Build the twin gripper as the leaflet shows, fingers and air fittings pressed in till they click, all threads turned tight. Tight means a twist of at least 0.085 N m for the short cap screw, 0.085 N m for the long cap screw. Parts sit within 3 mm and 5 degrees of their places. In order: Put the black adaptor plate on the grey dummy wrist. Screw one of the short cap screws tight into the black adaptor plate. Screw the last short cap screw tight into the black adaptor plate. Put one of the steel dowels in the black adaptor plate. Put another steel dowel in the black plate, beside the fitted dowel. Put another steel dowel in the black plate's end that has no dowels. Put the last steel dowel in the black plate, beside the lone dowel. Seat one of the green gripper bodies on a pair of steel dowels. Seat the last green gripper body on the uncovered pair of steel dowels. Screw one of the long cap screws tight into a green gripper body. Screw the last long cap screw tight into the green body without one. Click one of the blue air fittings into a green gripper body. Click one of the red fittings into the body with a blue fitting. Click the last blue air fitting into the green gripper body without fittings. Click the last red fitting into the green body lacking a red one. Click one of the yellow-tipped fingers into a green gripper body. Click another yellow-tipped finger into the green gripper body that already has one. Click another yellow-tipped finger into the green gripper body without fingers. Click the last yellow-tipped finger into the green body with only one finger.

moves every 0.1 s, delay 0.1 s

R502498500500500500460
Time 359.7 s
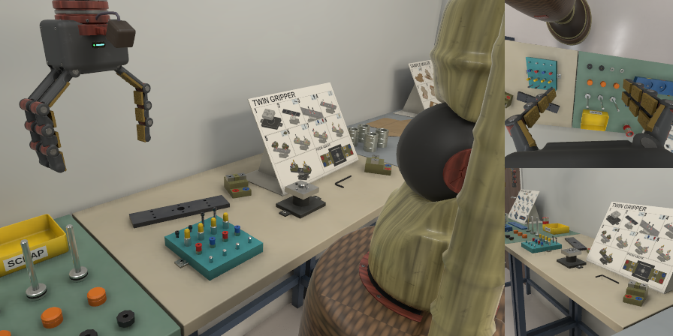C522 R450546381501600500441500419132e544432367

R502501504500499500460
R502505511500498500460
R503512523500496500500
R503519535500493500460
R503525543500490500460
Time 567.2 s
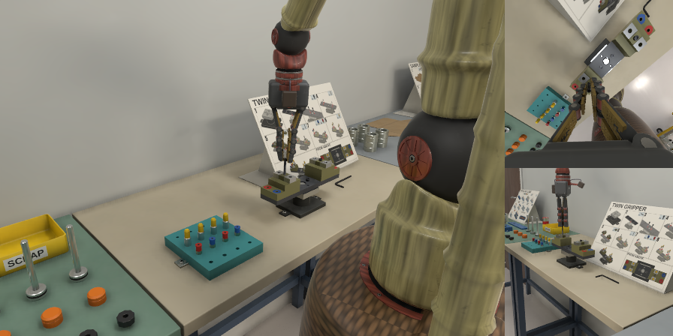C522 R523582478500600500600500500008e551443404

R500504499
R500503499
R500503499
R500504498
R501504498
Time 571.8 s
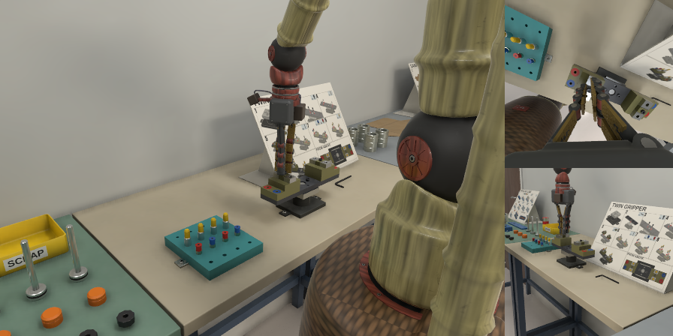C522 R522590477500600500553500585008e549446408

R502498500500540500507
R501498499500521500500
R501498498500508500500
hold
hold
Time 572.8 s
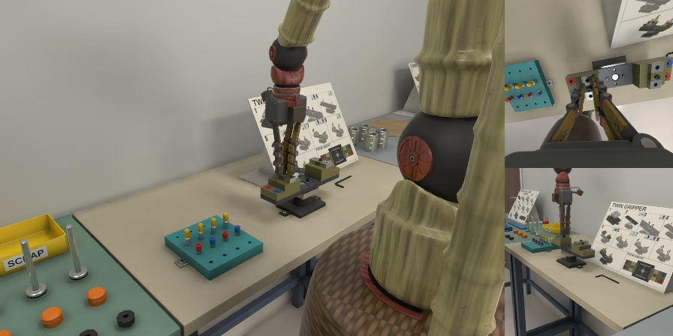C522 R522590477500600500569500572015e549446408

R498498496500448500500
R499498496500444500500
R500498496500441499500
R501498496500441499500
R501499495500441500500
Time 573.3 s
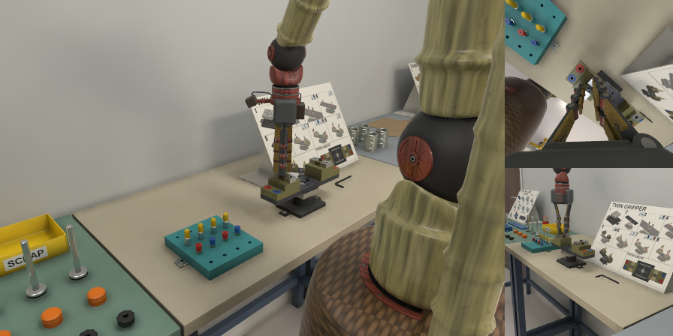C522 R522589476501600500483500599015e548445408

R502499496500441500500
R503498497500440500500
R503498497500440500500
R503498497500441500500
R503499497500441499500
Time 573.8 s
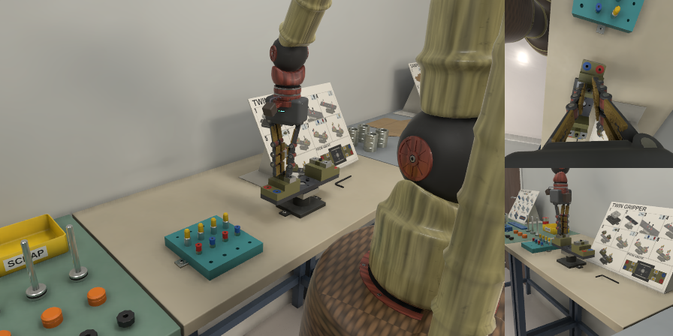C522 R523589475500600500405500530015e549445407

R504499499500440499500
R504499499500440500500
R503498500500441500500
R503498501500441499500
R503498502500441499500
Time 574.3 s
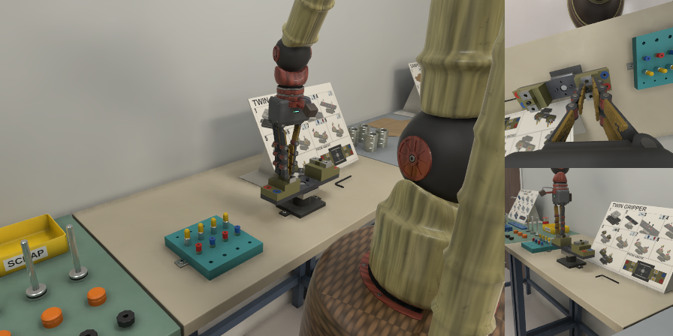C522 R525589475500600500438500422015e550445407

R502499502500441500500
R501498502500440500500
R500498502501440500500
R499498502501441500500
R499498501500441499500
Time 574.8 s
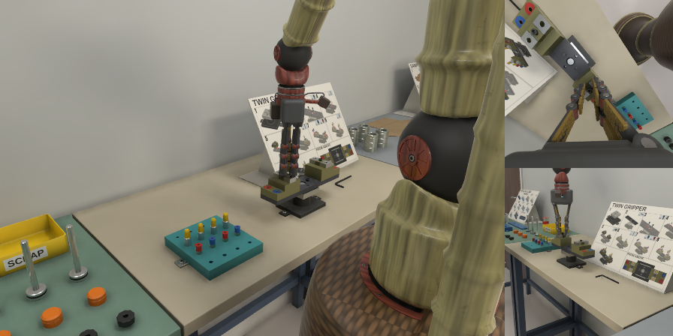C522 R525590477500600500540500409015e550445408

R498498501500441499500
R498498501500444500484
R499499500500460500500
R500499499500479500500
R500498498501492500500
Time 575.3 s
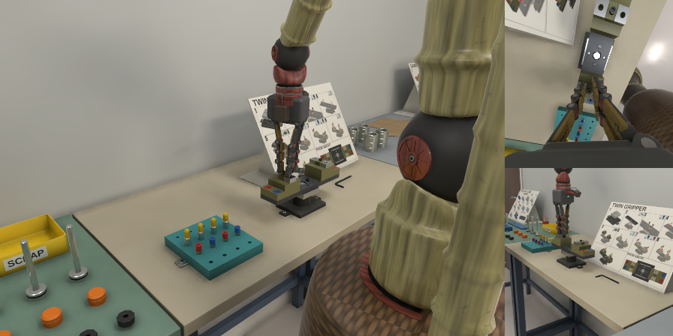C522 R524590478501600500590499456010e549446409

R500498498
hold
hold
hold
hold
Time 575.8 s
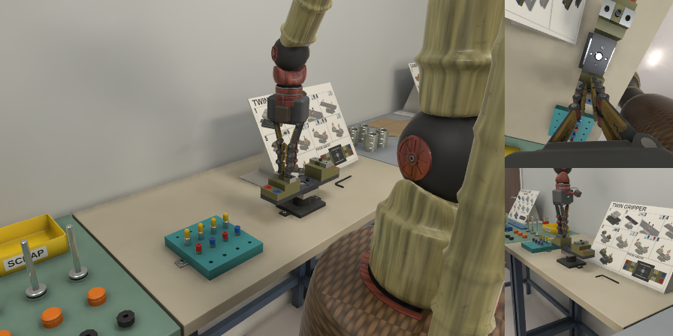C522 R524590478501600500591500458008e549446408

R501498498500519500500
R502498497500539501500
R502498496500552501500
R502498496500557501500
R502498496499559500500
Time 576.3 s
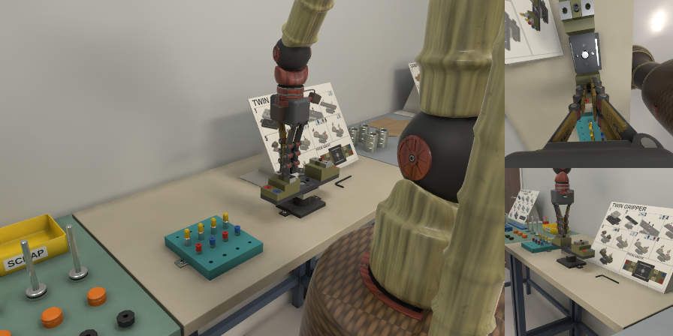C522 R525590477500600501543500410008e550445408

R501498495500559501500
R500498495500559501500
R500498495500559501500
R499498496499559501500
R498498496500560501500
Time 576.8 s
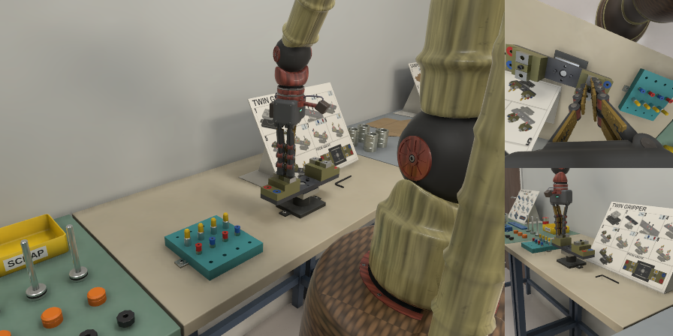C522 R525590475500600500440500420008e550445407

R498498497500560501500
R498498497500559501500
R498498498500559501500
R497498498500559501500
R498498499500560501500
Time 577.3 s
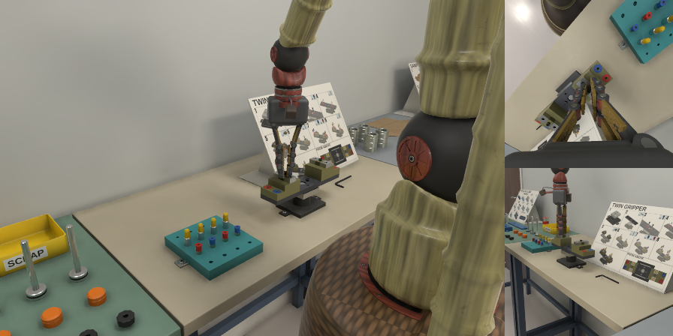C522 R523590475501600500404501527008e549445407

R498498500500560501500
R498498500500559501500
R499498501500559500500
R499498501501560500500
R500498501501560500500
